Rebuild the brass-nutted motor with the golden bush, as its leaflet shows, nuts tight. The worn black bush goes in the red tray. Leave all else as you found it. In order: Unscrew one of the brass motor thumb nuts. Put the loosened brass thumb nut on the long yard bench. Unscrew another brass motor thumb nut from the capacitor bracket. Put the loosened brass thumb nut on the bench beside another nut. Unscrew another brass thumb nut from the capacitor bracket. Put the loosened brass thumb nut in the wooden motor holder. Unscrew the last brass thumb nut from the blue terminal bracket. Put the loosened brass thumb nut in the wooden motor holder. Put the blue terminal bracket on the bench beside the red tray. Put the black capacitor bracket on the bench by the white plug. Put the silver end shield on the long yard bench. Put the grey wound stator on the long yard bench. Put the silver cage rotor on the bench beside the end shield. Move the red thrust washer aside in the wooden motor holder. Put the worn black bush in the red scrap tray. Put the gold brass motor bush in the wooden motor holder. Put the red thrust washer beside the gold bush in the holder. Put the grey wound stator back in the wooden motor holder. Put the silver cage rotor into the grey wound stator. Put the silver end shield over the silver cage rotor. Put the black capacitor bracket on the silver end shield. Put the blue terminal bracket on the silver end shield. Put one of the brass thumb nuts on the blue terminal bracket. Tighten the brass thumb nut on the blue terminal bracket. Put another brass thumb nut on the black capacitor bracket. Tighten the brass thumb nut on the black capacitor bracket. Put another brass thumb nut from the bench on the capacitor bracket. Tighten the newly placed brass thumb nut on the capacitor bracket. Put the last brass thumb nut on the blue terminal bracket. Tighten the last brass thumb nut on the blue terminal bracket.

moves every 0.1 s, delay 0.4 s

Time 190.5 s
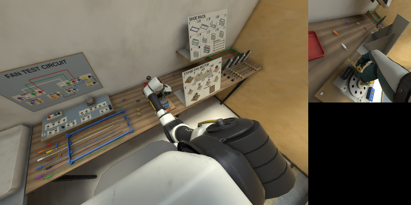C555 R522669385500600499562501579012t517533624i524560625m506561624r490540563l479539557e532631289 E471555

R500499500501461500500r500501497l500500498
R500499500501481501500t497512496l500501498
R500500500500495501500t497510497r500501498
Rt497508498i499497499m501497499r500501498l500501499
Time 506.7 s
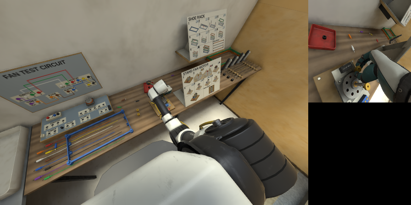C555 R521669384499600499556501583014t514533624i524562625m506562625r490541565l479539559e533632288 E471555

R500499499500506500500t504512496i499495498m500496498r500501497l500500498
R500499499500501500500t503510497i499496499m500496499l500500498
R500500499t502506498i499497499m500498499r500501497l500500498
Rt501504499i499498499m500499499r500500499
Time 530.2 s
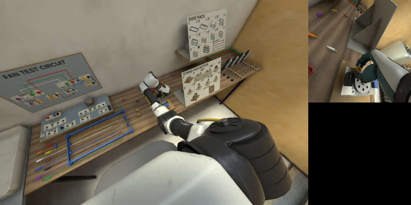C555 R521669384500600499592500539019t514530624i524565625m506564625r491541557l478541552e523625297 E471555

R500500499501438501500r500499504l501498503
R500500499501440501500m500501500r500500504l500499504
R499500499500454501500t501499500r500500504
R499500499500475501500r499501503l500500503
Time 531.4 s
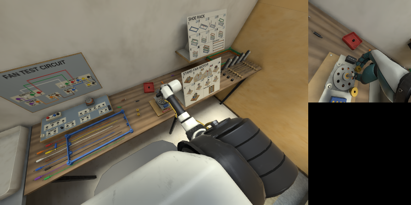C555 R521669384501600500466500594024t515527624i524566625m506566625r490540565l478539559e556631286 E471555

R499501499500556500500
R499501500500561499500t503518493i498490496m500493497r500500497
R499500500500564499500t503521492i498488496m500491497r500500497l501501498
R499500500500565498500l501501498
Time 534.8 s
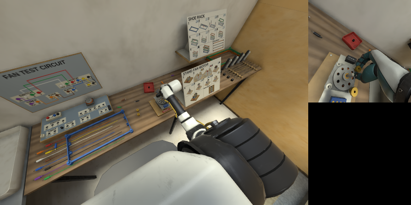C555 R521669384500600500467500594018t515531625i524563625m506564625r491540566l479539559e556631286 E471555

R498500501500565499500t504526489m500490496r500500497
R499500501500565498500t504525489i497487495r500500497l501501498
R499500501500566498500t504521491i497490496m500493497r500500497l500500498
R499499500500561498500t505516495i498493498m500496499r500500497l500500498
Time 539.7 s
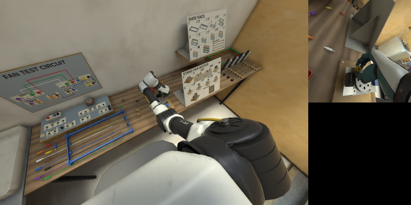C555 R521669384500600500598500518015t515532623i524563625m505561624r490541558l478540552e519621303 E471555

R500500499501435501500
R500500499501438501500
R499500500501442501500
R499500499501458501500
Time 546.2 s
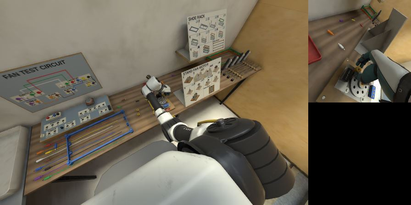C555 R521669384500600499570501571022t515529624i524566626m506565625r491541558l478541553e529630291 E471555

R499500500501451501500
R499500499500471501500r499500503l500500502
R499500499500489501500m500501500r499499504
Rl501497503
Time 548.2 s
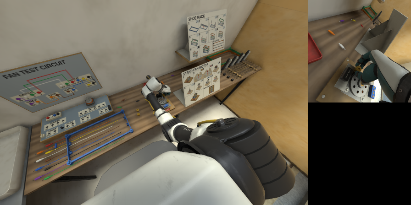C555 R521670384499600500589501546011t514534623i524560625m505560624r490540560l479540555e526628294 E471555

R500500499500500500500t502502500r499502499
Rt502504499i499497499r499501500l500501500
Rt501505499
Rt500502499i500499500r500499500
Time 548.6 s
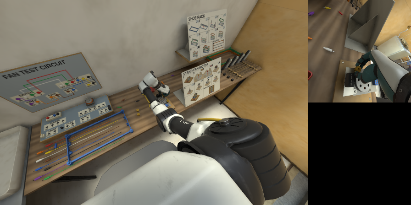C555 R521669384500600500599500513014t514532624i524561625m506562625r490541557l479540552e519620303 E471555

R500500499500495500500t500499500i500501500m500501500r501499500l500499500
R500501499500474500500t500497500i500503500m500503500
R500501499500452500500i500503500m500503500
R500501498500439500500
R500500498500436500500
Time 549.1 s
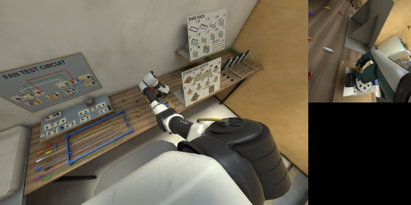C555 R521669384500600500599500513015t514532624i524561625m507562624r490542557l478541552e519620303 E471555

R500501498500435500500t500499500
R500501499501436501500
R500500499501438501500i500501500r500500501l501500501
R500500499501442501500
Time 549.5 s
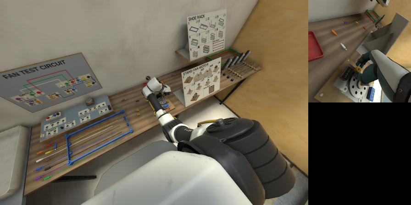C555 R521670384500600499563500578021t515529624i524564625m507565624r491541557l478540552e531631289 E471555

R499500499501458501500i500501500
R499500499500479501500r500499502l500500502
Rm500501501r499500504l500499504
Rr499499503
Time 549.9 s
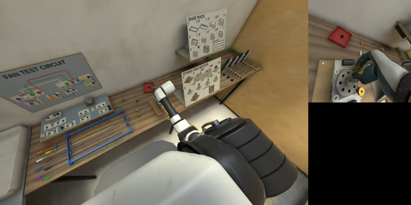C555 R521670384501600500494500600021t515529624i524565625m507565624r491541558l478540552e546633285 E471555

Rt500499501r500500502l500500503
Rr500500502l500500502
Rt500504500i499496500m500495500r500500504l500500503
Rt501509498i499495499m499495499r500500503l501500502
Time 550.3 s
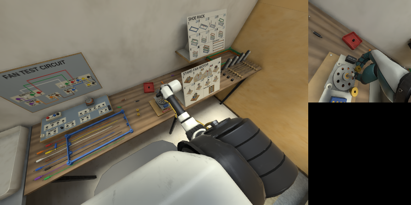C555 R521669384501600500466500594022t515528624i524566625m507566625r490541561l479540555e556631286 E471555

R499501500500507500500t503526491i498487496m499487495r500501500l501500499
R499501500500527500500t505536483i497481493m499482491r500500497
R499501500500545500500t503526489i498486495m500487494r500500497l501500497
R498500500500558499500t503526489r500500497
R498500500500563499500t503525489m499490495r500500497l500500498
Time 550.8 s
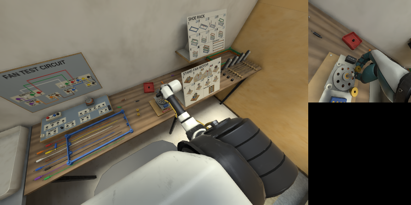C555 R521669384500600500467500594017t515531624i524563625m506564626r490540565l478539559e556631286 E471555

R498500500500564499500t502520492i498490497m499492497l500500498
R499500500500565498500t502516494i498492497m499494497r500500497l500500498
R499500501500566498500t502512496i498494498m500496498l500501498
R500500501500563498500t503509497i498495499m500497499r500501497l500501498
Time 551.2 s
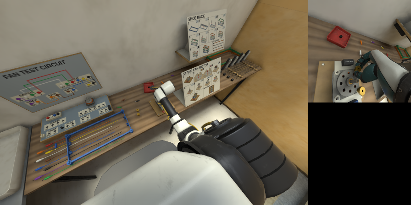C555 R521670384499600499518501598012t515534623i524561625m507561624r490540562l479539556e543633285 E471555

R500500499500542499500l500501498
R500499499500520499500t505512496i499495498l500501498
Rt505513496m500495498r499501499
Rt505514496i499494498l500501499
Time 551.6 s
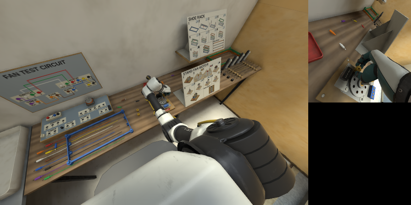C555 R521670384499600500588501548012t513534623i524561625m506561624r490540559l479540554e524627295 E471555

Rt506517494i498492497m500493497r499502499
Rt503510497i499496498m500496498r500501500
R500500499500499500500t500501500i500499500m500499500r501499500
R500500499500487500500t500498500i500502500m500502500l500499500
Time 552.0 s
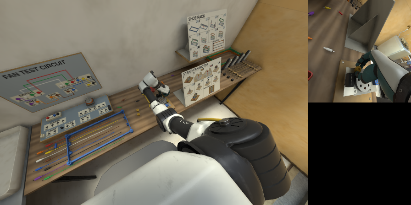C555 R521670384500600500599500512013t513533623i524561625m506562625r490541556l478541551e519620303 E471555

R500500498500465500500t500497500i500503500m500503500r500499500
R500501498500446500500
R501501498500437500500i500501500
R501500498500436500500
R500500499500436501500
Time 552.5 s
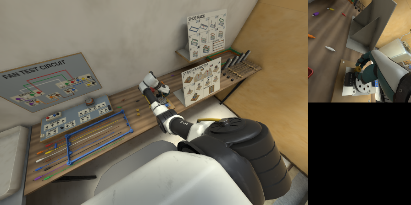C555 R521670384500600500597500524016t512531624i524562625m506563625r491541556l478541551e519621302 E471555

R499500499501446501500t500499500r500500502l501500502
R499500499501469501500
R499500499501489501500t501499500i500501500m500501500r500500503l501499503
hold
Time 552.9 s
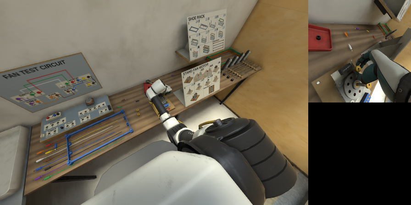C555 R521670384501600499547501588019t513530623i524564625m506565625r490541556l478541551e533632288 E471555

hold
R499501500t501499501r500500502l500500502
Rt502502501i499498501m501497501r500499507l500499506
R499501500500501500500l500499505
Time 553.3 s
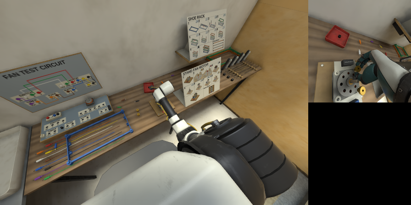C555 R521669384500600500510500599021t513529623i524564625m506565625r490541559l479540554e545633284 E471555

R499501499500504500500t501504500i500497500m500496500
R499501499500523500500t501507498i500496499m500496498r500500501
R499501500500546499500t503526490i498487495m499488494r500500498l500501498
R498501500500561499500t506541479i496479491m499480490r500500497l501500497
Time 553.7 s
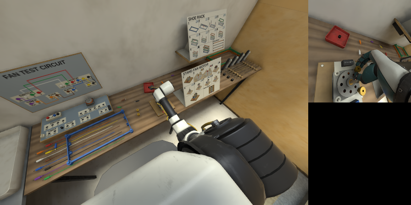C555 R521669384500600500511500599020t514529624i524564625m506564625r490540564l479539558e545633284 E471555

R498501500500565499500t508542476i496478490m499480490r500500497l501501497
R499500500500565499500t510540478i496479491r500500497l501501498
R500500499499563499500t513536481i497482493m497482491r500500497l501500498
R500499498500542499500t514531485i498485494m498484493r500500497l500500498
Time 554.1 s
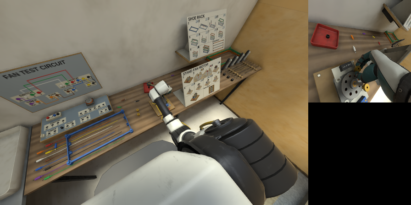C555 R521670384500600500549501587012t513534623i524561625m506560624r490540565l478539558e537633286 E471555

R500499498500520499500t515526489i499488496m499488495r500500497l500500498
Rt516519493i497492497m500491496r500500497l500500498
Rt515514496i497495498m500493497l500501498
Rt513510497i497496498m500495498r500501498l500501498
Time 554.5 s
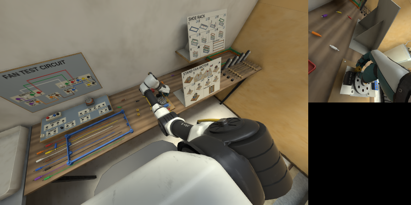C555 R521670384500600500598500521010t507536622i524560624m505561624r490540561l479540555e521623299 E471555

Rt505506499i499496499m500497499l500500499
R500500499500499500500t497502499i501498500m500499500r500500501l500499501
R500501500500487501500t496500499i501500500m500503500
R500501500500464501500t497498499i501502499m500505500
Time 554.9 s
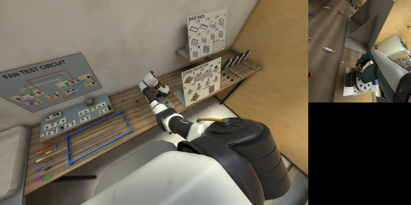C555 R521670384501600500599500512012t512534623i524561625m506561625r490540558l479541553e518620304 E471555

R500501499500445500500t499497499i500503499m500505500
R500500498501437500500
R500500498501435500500i500501500m499500500
R501500499501436500500t500498500m500499500r500500501l500500501
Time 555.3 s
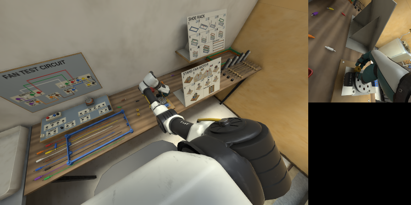C555 R521670384500600499597500524015t510532623i525562625m506562625r491540559l478540553e519621302 E471555

R500500499501446500500t503498501i499501501r500500502l501499502
R499499499501469501500m501500501l501499503
R498499499501489501500t503499501r500500504l500500503
Rt502500501m500501500l500500503
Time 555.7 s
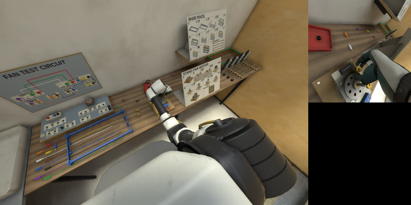C555 R521670384501600499547501588021t510529623i525565624m505566625r491540559l478540553e533632288 E471555

Rt502500501r499501503l500500503
R500501500500500500500r500500502
Rt501504500i500495500m500495500r500500502
Rt501505500m500496500l500500501
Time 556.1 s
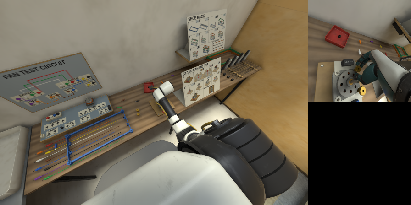C555 R521669384501600500511500599023t513527624i524566625m506566626r491540562l479539557e544633284 E471555

R499501499500504500500t500505500m500496500
R499501499500523500500t501510497i499495498m500497498l500500499
R498502499500546500500t503524491i497488496m500490495r500500497l500500498
R498501500500560500500t505534484i496482493m499484492l501500497
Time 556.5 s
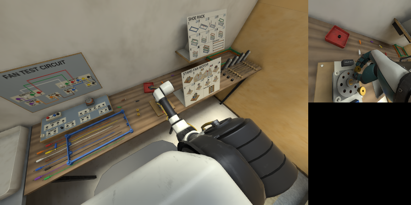C555 R521669384500600500511500599020t515529624i524563626m506564625r490540565l479539559e545633284 E471555

R499501500500564499500r500500497
R500500500500565499500t509532485i497482493m499484493r500500497l501501497
R501500499499562499500t513530486i497485494
R501499498499542499500t516526489i497488495m501487494r500500497l500500498
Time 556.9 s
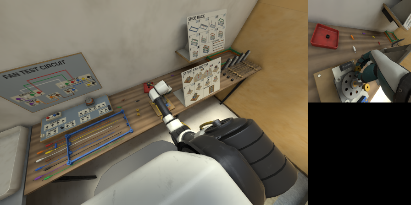C555 R521670384499600500549501587012t512534623i524561625m506561624r490540564l479539558e537633286 E471555

R499499499500519499500t517520492i497490496m502493497r500500497l500500498
Rt517514496i498492497m501497499l500500498
R499499500t516509498i498494498m500499500r499501497l500501498
Rt514506499i498495498m500499500l500501498
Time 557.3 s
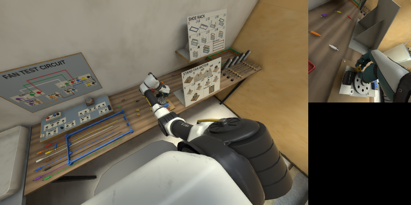C555 R521670384500600500598500521006t506537622i524559625m504557623r491540561l479540555e521624300 E471555

Rt507504500i498497499m500499500r500500499l500500499
Rt500501500i500499500r501499501l500499501
Rt499499500i500501500m500501500
Rt500497499i500503499m500504499
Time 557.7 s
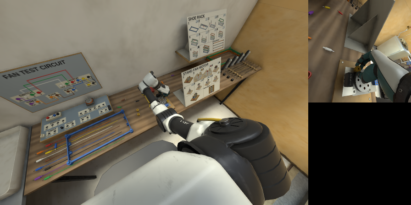C555 R521670384501600500599500513009t507536622i525560625m506559624r490541557l479540552e519620303 E471555

Rt501496499i500504499m500505499
hold
Rt501498500
Rt503498501i500501501m500500501r499500503l501500502
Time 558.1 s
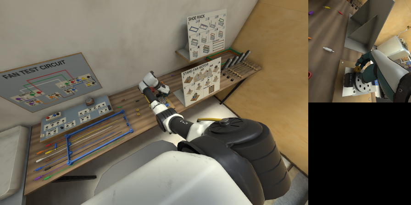C555 R521670384500600500599500513013t505534622i525562625m506561624r491540558l478539553e519620304 E471555

R500499499t506497502i499501501m500501501r499500504l500500503
R500494499t506498502r500499503
R499490499t505498501m500501501r500500502
R499488499t503499501r500500502l500500502
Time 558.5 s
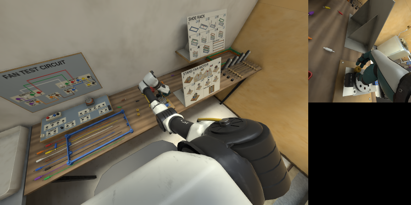C555 R521669384500600500599500513019t506531622i525565624m506564624r491540558l478539553e519620304 E471555

R499490499m501501501r500500502
Rr500500502
R500498499t501500500r500500502l501500502
hold
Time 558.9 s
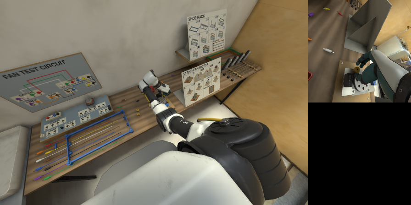C555 R521667384500600500599500513023t513528624i524566625m506566625r490539562l478539556e519620304 E471555

hold
Rr500501501l500500501
R499501499
R497501498500497500500t500497500i500503500m500503500
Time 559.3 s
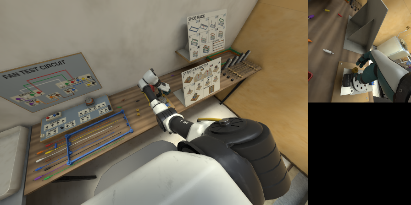C555 R521664384500600500599500513024t514527624i524566625m507566626r490539565l479539558e519620304 E471555

R494501496500490500500
R490501494500480500500
R485501492500471500500
R482502491500465500500
R481502490500463500500
R481502490501463500500
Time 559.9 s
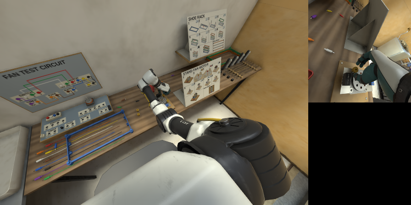C555 R520665383500600499598500521029t515525624i524569625m507569626r490540566l479539560e519623300 E471555

R481502490501463501500
R481503490500463501500
R481502490500463500500
R481502490500462500500
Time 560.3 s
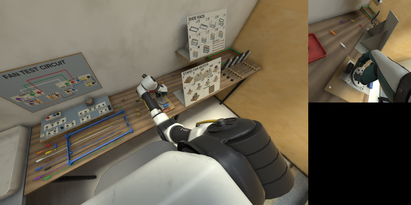C555 R514665381501600499581500559030t515524624i524569625m507569626r490540566l479539560e520628291 E471555

R481502490500462500500
R481502490500462501500
R481502490500463501500
R481502490500463501500
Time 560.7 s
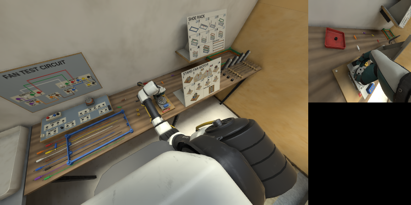C555 R506666377500600500542500591030t515524624i524569625m507569626r490540566l479539560e523633281 E471555

R481502491500463500500
R481502491500462500500
R481502490500462500500
R481502490500462501500
